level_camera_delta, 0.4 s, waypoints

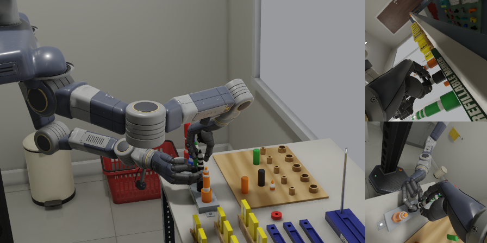R 23 778 1500, -1 100 1, -76 -1 65, 19, tips 15 30 124, 24 64 125, 6 64 125, -10 41 66, -21 40 60. L 17 834 1501, 100 6 8, -8 0 100, 12, tips 15 -32 124, 24 -59 126, 6 -60 125, -10 -43 56, -22 -41 51. Base. Camera 905, -2 41 91, 100 4 0

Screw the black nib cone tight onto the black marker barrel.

R499500502499453500499t500500500i500500500m500500500r500500499l500500500 L500500501500500500488t502481493i497512495m500510496r500500500l500500500 B500500500
